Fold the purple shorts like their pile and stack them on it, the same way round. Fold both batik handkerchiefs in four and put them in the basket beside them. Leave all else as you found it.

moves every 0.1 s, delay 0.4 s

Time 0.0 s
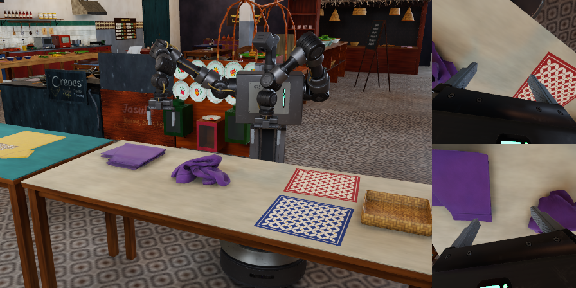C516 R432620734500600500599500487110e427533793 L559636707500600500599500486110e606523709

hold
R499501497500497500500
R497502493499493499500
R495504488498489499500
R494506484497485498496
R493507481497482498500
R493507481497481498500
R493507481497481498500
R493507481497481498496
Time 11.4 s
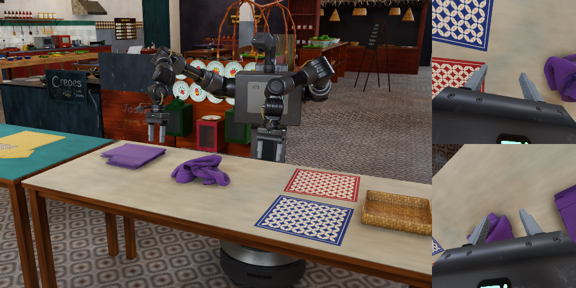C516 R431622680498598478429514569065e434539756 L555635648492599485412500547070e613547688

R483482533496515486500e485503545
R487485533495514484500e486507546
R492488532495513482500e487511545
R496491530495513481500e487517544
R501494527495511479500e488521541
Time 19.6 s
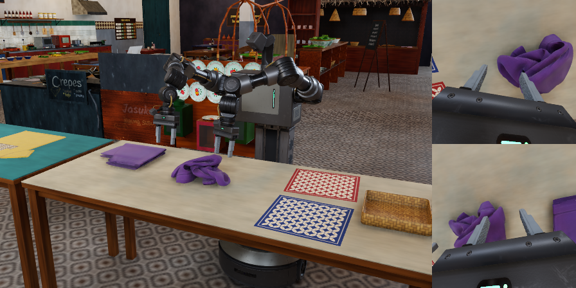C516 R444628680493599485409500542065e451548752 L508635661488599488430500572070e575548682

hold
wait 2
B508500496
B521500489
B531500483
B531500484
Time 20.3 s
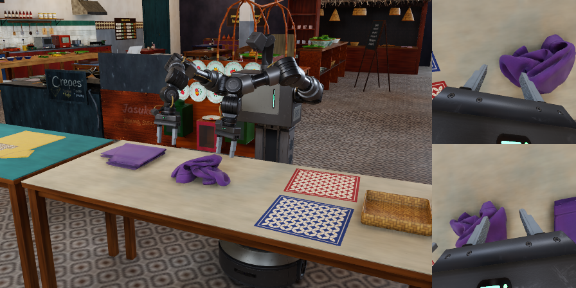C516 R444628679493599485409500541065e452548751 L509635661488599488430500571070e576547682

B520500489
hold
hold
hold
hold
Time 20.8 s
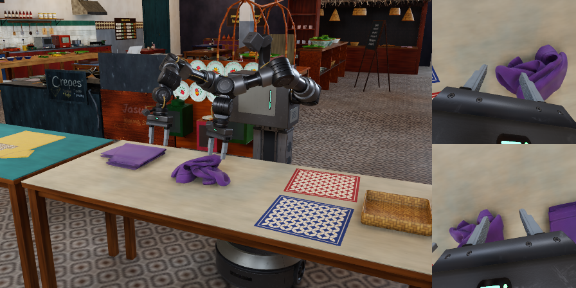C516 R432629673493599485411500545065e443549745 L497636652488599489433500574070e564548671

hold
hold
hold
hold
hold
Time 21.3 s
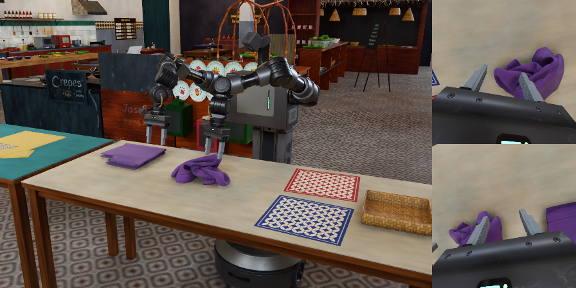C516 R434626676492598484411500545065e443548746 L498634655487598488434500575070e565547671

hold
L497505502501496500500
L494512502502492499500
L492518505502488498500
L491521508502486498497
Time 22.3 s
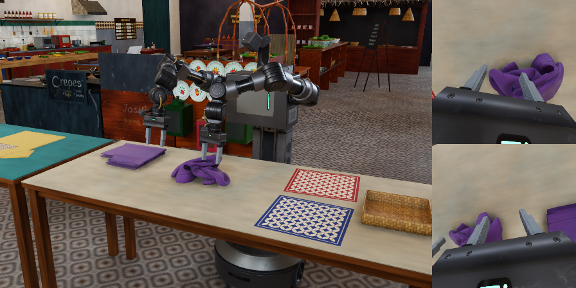C516 R433628674492599485411500545065e443548746 L493643655491599490421499561070e557556673

L497530506503491498500
L499531505504493498500
L500530505503495499500
L502524506502497500500
L503515507
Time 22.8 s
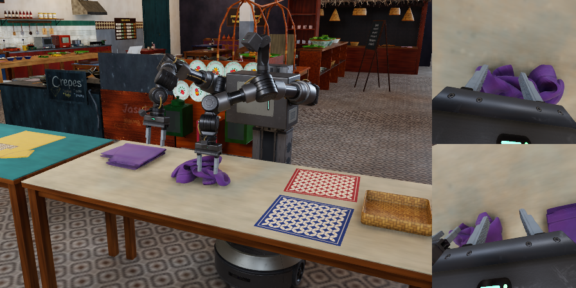C516 R433628674492599485411500545065e443548746 L490658658497600493408500539067e549569676

L503507505500500500497
hold
hold
hold
hold
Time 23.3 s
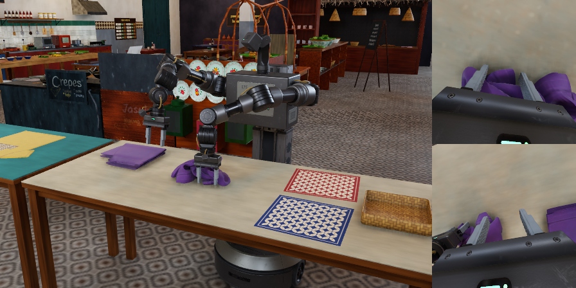C516 R433628674492599485411500545065e443548746 L491670662499600497406500533067e548576676

L500499500
L500499500500500500503
R500500500
hold
L500500500500500500497
hold
L500500500500500500490
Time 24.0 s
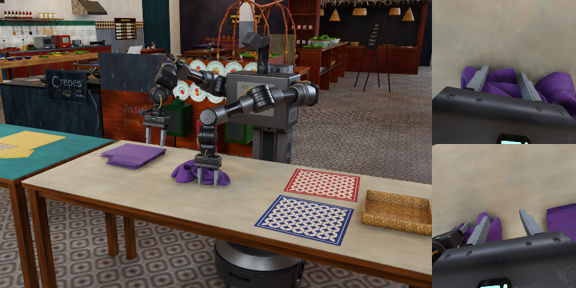C516 R433628674492599485411500545065e443549746 L491670662499600497406500533067e548576676

L500501500
L500502500500500500490
L500502500500500500490
hold
hold
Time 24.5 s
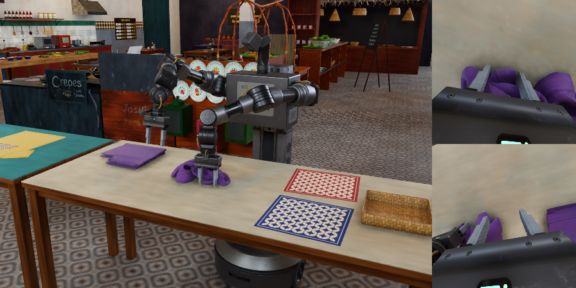C516 R432628674492599485411500545065e443549746 L491670662499600497406500533057e548576676

L501500501500500500492
hold
L500500500
hold
hold
hold
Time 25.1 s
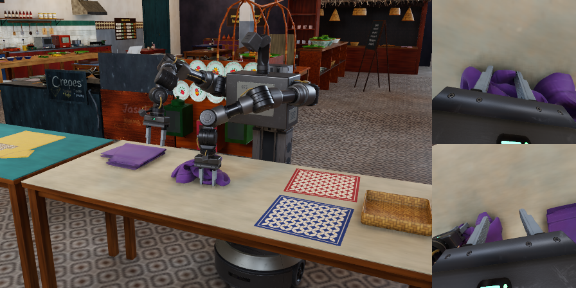C516 R432628674492599485411500545065e443549746 L491670662499600497406500533043e548577676

L500500500500500500491
hold
hold
hold
L501500500500500500492
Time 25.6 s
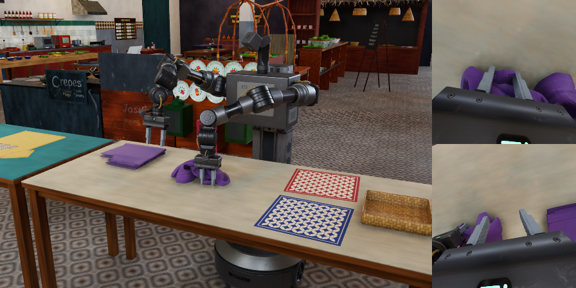C516 R432628674492599485411500545065e443549746 L491670662499600497406500533031e548577676

hold
hold
hold
L500500500500500500492
hold
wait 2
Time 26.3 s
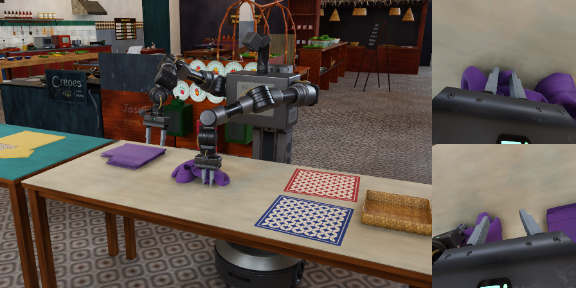C516 R432628674492599485411500545065e443549746 L491670662499600497406500533023e548577676

L500500500500500500492
L500500500500500500492
hold
hold
hold
hold
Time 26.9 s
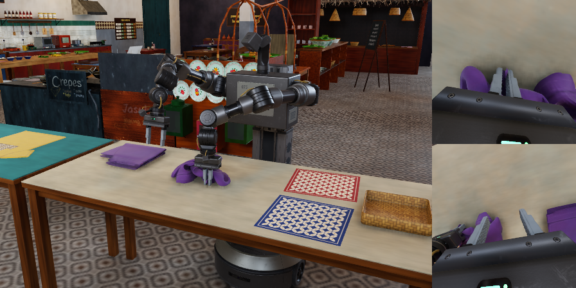C516 R432628674492599485411500545065e443549746 L491670662499600497406500533009e548577676

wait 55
R505504499501500500500 L501498497
R510510497502499499503 L501496492499499500500
R516516495503499498500 L503494487499498501500
R519519493503499498505 L504493485499498501500
R521520493503499499500 L505493484499498500500
R522520493503498499500 L505493485499497500500
R521519494502499499500 L506494486499496500500
R521520494502499499503 L507495487499495501500
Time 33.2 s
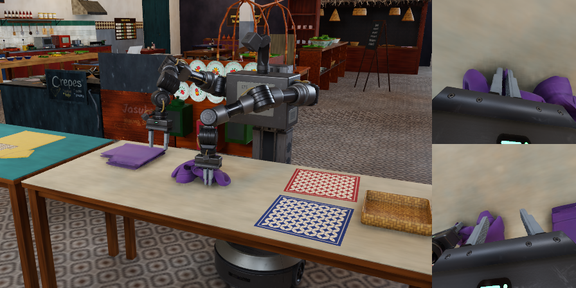C516 R438634672494599488410500544070e446552741 L492668657498600496405500532009e549576675

R521520493502499499500 L509496487499495500500
R521520493502499499500 L509496488499495500500
R521519493 L510497488498495500500
R520519494501500499500 L510497489498495501500
R516515495501500499500 L509498492499496500500
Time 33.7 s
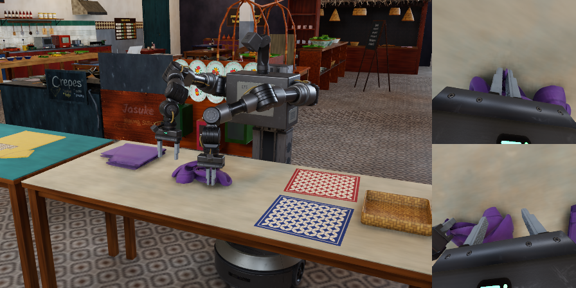C516 R449644669496600493409500542073e452559734 L495665650498600494403500524009e552574672

R512511497501499499503 L507498494499497500500
R506505499
R502502500500500500500
hold
R500500500 L500500500
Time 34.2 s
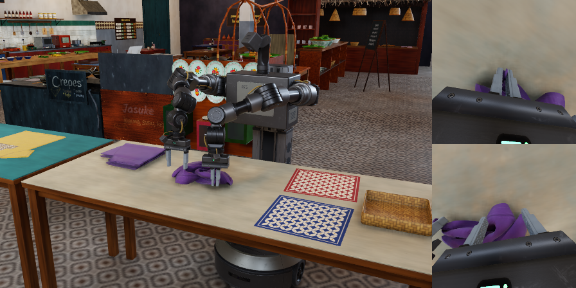C516 R458653666498600495409500541073e457565729 L500664645499600491401500517009e556573669

hold
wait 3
R495495502501504499500 L502492499500497500500
R490491503502508499500 L505484498500493500500
R485486505502513499500 L508474496499489500500
R483484507502516498500 L510470496498487500500
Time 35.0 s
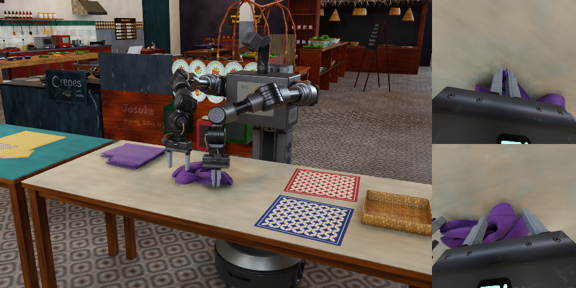C516 R459653666498600495409500541076e458565729 L500664645499600491401500516009e556573669

R481482507502517498500 L511466495498486500500e508475499
R481483508503518498500 L511466495498485500500
R483486508503518498500 L512466494498485500500e508473502
R486488507503517497500e503496499 L512467495499486500500e507473504
R487490507503517497500e502495500 L512466495499486499500e506471507
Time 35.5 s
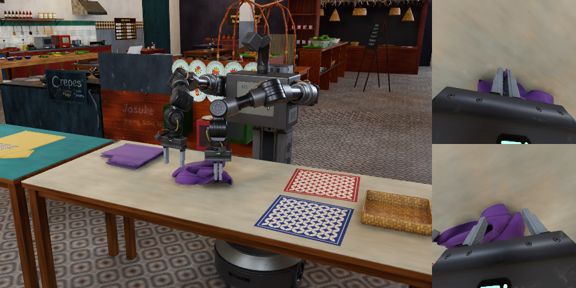C516 R452647668500600498419501559076e457563730 L503653643500599489400500500007e560565668

R487491507502516497500 L512465495499485499500e505472508
R488493506502515497500 L513466495498485499500e505473509
R489494506502515497500e497498503 L514466495498485499500e505475509
R491494506501515497500e493493506 L514467496499486499500e505476510
R491493508501514497500e490493508 L515466497499486499500e504475511
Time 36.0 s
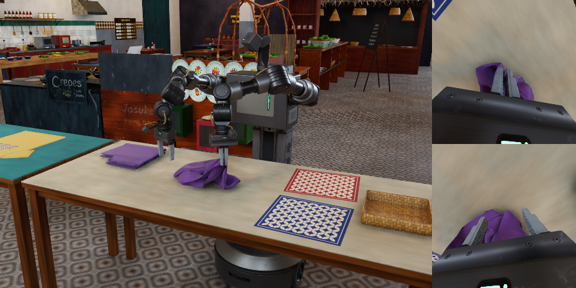C516 R444641672505600503441501581076e457562730 L509636641504599487403500474006e564550670

R492495508501514496500e492498506 L514467498499486499500e504476513
R493495508501514496500 L515466497499485499500e503476514
R494496507501514497500 L515467497499486499500e503479513
R494496507501514497500e490496508 L516467498499486499500e502480514
R496497508501514496500e489497509 L517468498498486499500e502481514
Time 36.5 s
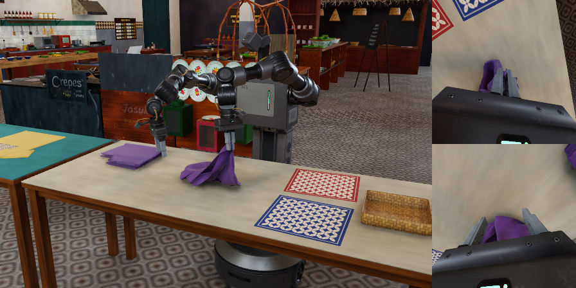C516 R438637675511599503464501593076e455560732 L517619638509599485413500450006e567537675

R496497508501514496500e488496510 L516468498498486499500e501481517
R498498506501511497500e490497509 L513474499499489499500e499484515
R499499504501508498500e492497507 L509481499500492499500e498490511
R500500502 L505491499e499495505
Le500499502
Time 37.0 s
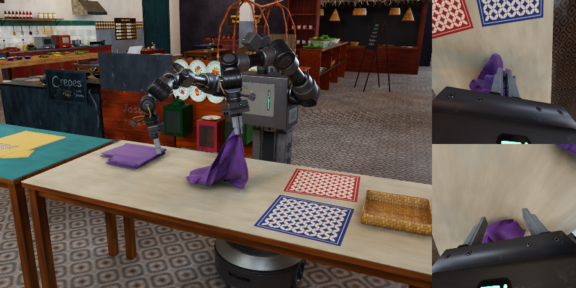C516 R435636679519598501489501599076e449559737 L525602637514598486429500429006e568527682

L501500500500500500500
hold
hold
L500499501
hold
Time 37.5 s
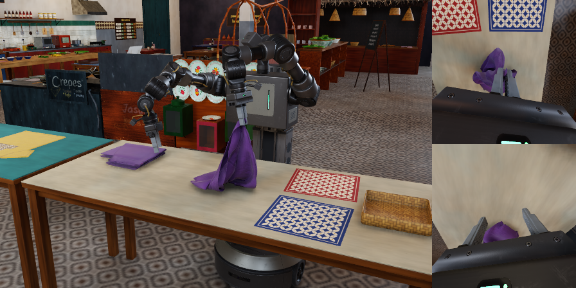C516 R435635680521598500499500600076e447558738 L528596637516598487436500423006e568524685

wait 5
R500497500 L500497500
R500492500e500492500 L500492500e499493500
R500485500e499485501 L500484500e500485500
R500478500e499479500 L500478501e500479500
R501473501e501476500 L501473501e499477502
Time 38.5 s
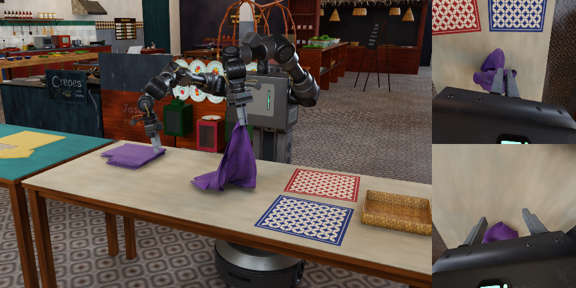C516 R435635680521598500499500600076e447558738 L528595637516598487436500423006e568524685

R501474500e501476500 L501473500e499477503
R501477500e500478500 L500476500e499479502
R500479500e500480500 L500479500e499479500
R500479500e500479500 L500479501e500479500
R500479500e500479500 L500478501e500479500
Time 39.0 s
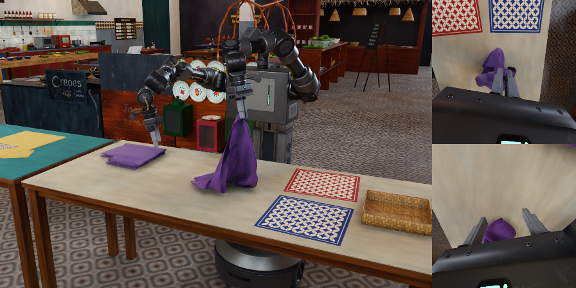C516 R435625680521598500499500600076e447547738 L528585637516598487436500423006e567514686

R500478501e500479500 L500478501e500479500
R500479501e499480500 L501479500e500479500
R500481500e499481500 L501480500e500480499
R500480500e500480500 L500479500e500479500
R500479500e500479500 L500478501e500479500
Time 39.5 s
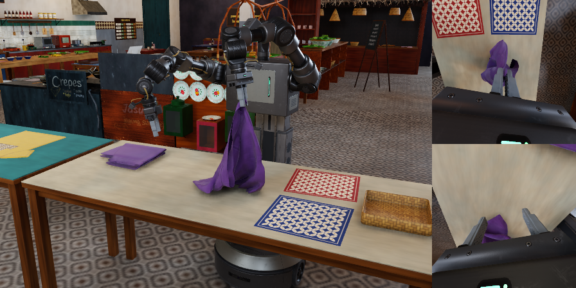C516 R435614680521598500499500600076e447536738 L528574637516598487436500423006e567503686

R501480500e499480500 L500479501e500479500
R501484500e498482500 L500483501e502480497
R500491501 L501491500e502487496
hold
L500500500
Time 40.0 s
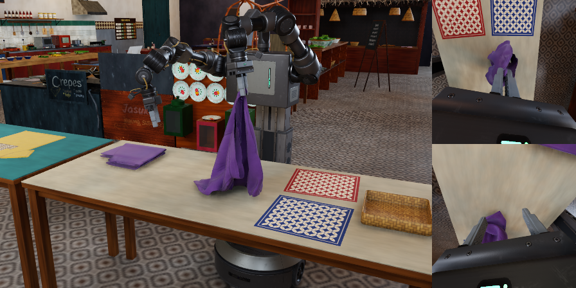C516 R435604680521598500499500600076e447526738 L528563637516598487436500423006e567492686

R500500500
hold
L500498501
hold
hold
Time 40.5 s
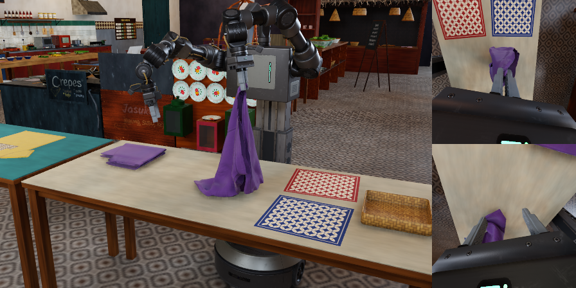C516 R435601680521598500499500600076e447523738 L528561636516598487436500423006e568489685

hold
hold
hold
hold
hold
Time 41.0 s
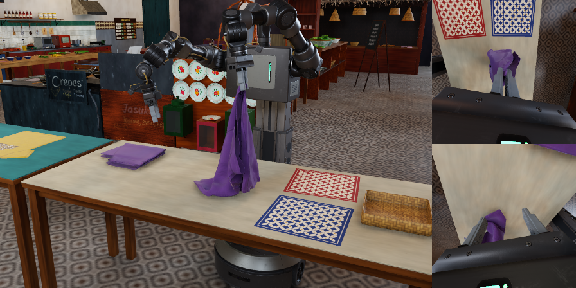C516 R435600680521598500499500600076e447523738 L528560637516598487436500423006e568489685

hold
R501503503500501499500 L499499504499503500500
R502506506499502497497 L498499508498506500500
R504509510499504495500 L496499513497510500500
R504510512498504495500 L494499516497512499500
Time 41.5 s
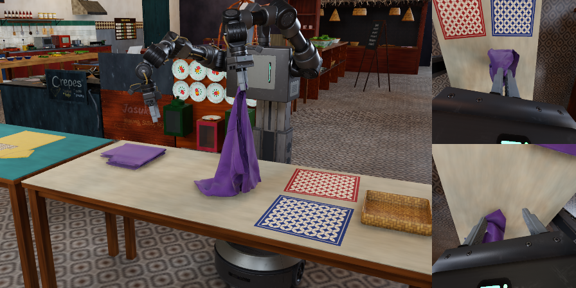C516 R435600680521598500499500600076e447523738 L528560637516598487436500423006e568489685

R504511513498505494500 L494499517497513499500
R504511513499505494500 L494499516497514499500
R505512513499504494500 L494500515497514500500
R506512512498504494497 L494500515497514500500
R505512512498505494500 L495499516496513499500
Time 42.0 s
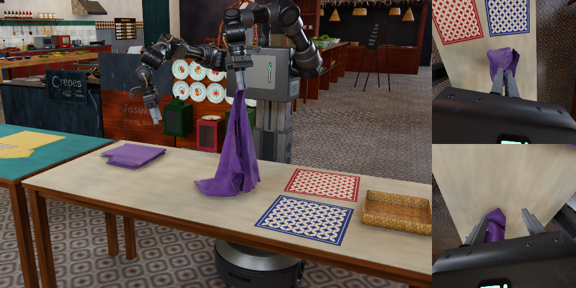C516 R436605684527596497504502600073e437526746 L526561642515597480425498434006e572485686

R504512513499505494500 L494499517496514499500
R504512513499504493500 L493500517497514499500
R504512513498504493500 L494500516497514499500
R505512512498505494500 L494500516497514500500e503491509
R505511512499505494496 L494500516497514500500
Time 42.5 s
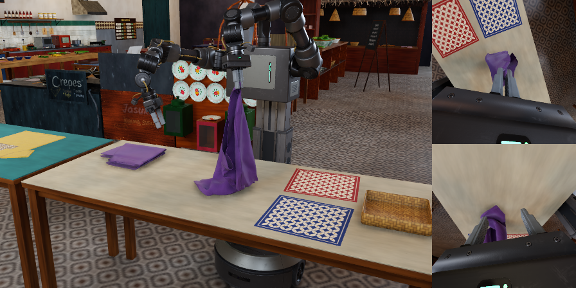C516 R439611690537593493513503599070e427532757 L523561650510595471411495454006e575481689

R505511513499504494500 L494499517497513499500
R505511513498504494500 L494499517496514499500
R504512513498504494500 L493499516497514499500
R504512512499505494500 L494499516497514500500
R504512512499505494500 L494500517497514500500
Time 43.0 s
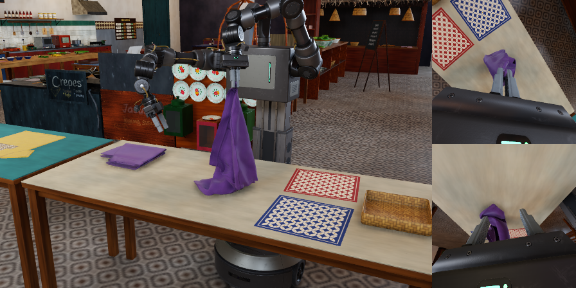C516 R441617697546588487521503598066e419540767 L519561658503593464403495478006e577477693

R505512512498505494497 L494500516497514499500
R505512512498504493500 L494500516496513499500
R504511512499504493496 L493499517496513499500
R503511513499504494500 L493499517497514499500
R504511512498505494500 L493500517497514499500
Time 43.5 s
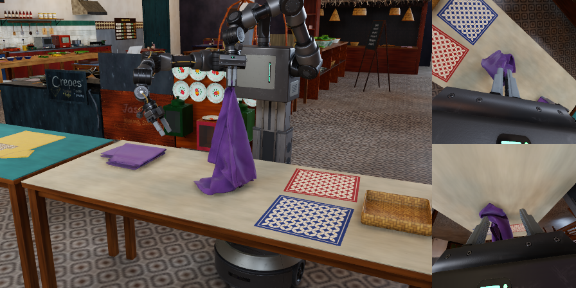C516 R443623703554582481530503596066e414549778 L516562666494591458400495503006e578474696

R505512512498505494500 L494500517497514500500
R504511512499504494500 L494500517497513500500
R503509510499503495497 L495499513497511500500e501496508
R502506507499502497500 L497499509498507499500
R501503504 L499500505499504499500
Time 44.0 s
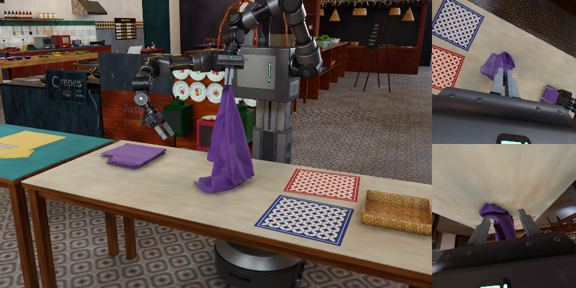C516 R445630709561575474537502593062e411556788 L512562675485588455404498528006e578472699

hold
R501500499
hold
R500499500500501500500
R500499500
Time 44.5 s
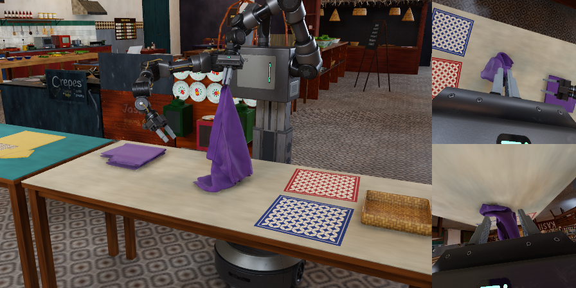C516 R446633713564571471541500591059e411560793 L510562680480586454409500541006e577471702

hold
hold
hold
hold
R501500500 L501499500
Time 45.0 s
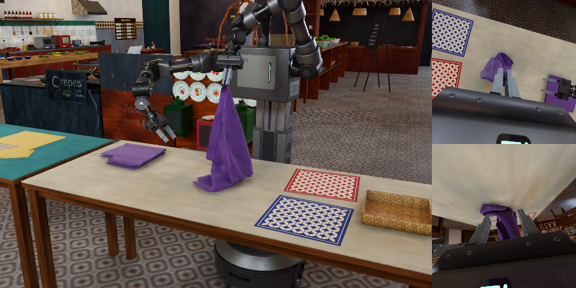C516 R446633713564571470542500591059e411560793 L510562680480586454409500541006e578471702

hold
hold
L500499500
hold
hold
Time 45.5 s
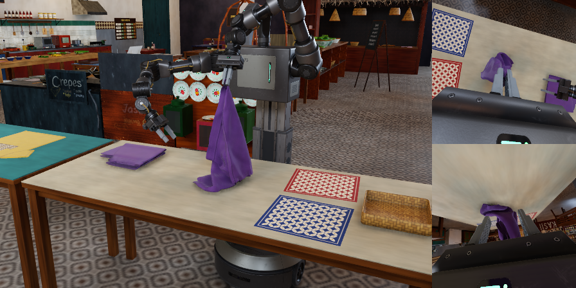C516 R446633713564571470542500591059e411560793 L510562679480586454409500541006e578471702

hold
hold
hold
hold
hold
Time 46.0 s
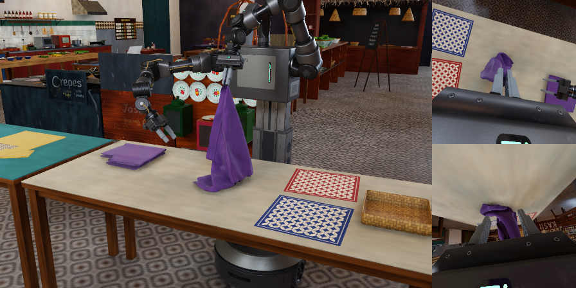C516 R446633713564571470542500591059e411560793 L510562679480586454409500541006e578471702

hold
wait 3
R504499494499500498500
R509499486498500496497
R514499479498500495500
R517499475497500494497
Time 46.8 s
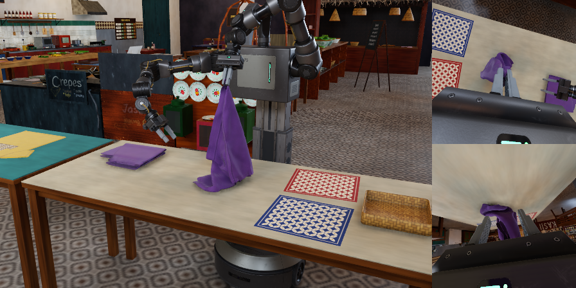C516 R446633713564571470542500591059e411560793 L510562679480586454409500541006e578471702

R520498473496500493500
R521498473496500492497
R521498474496500492500
R522498475496500492497
R525498476496500492500
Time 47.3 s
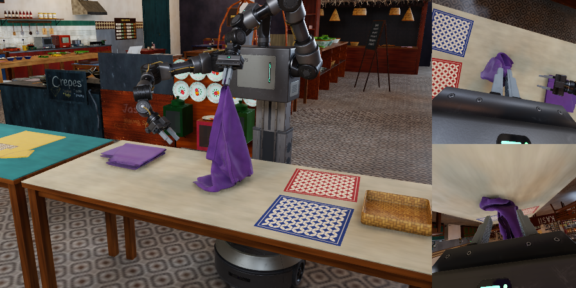C516 R453633702570563467542500591053e413564785 L510562679480586454409500541006e578471702

R526497477496500492497
R526497478496500492500e510513485
R526498480496500492500e510513486
R527501482496500493500
R528504483497501494500
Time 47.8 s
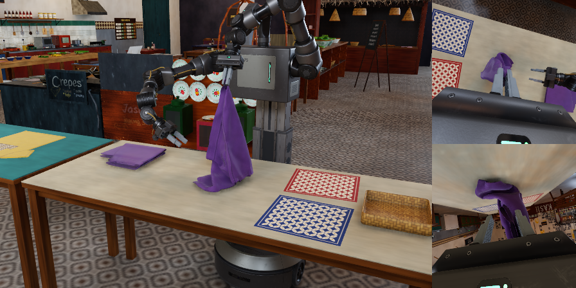C516 R465631689579550464541500591044e418572776 L510562679480586454409500541006e578471702

R527508484498501495500
R526510486498500496497
R521509489498500497497
R515507492499500498500
hold
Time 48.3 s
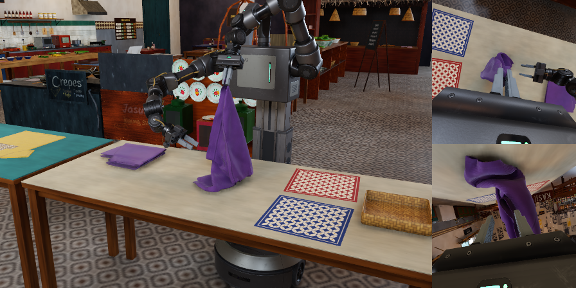C516 R479633680584538461542500591044e424580769 L510562679480586454409500541006e578471701

R503501499499500499500
hold
hold
hold
hold
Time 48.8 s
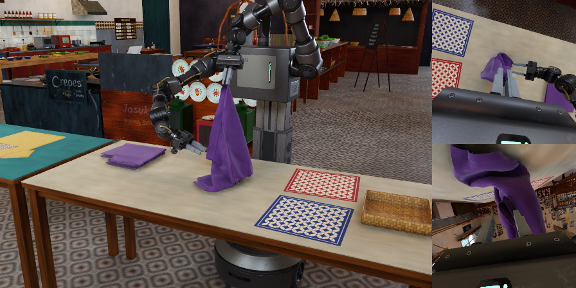C516 R486636676585534461541500591041e428585765 L510562679480586454409500541006e578471701

hold
R505504498
R510508496
R513510495
R513508494
R514507494
R514506494
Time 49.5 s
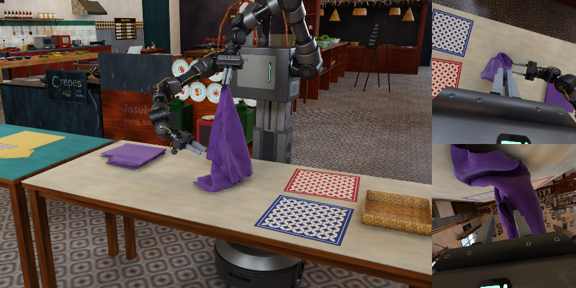C516 R487637676586534461541501591041e430586764 L510562679480586454409500541006e578471701

R515505493
R514504493
R509502496
hold
hold
